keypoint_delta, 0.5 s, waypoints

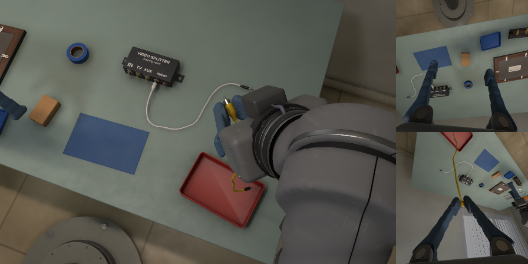R 34 439 175, -24 83 51, -91 -1 -41, 9. L -437 664 312, 0 100 0, -79 0 62, 124. Camera 893, -2 95 32, 100 3 0

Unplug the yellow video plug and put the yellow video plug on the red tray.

R530500495492500497509501505 L500500500
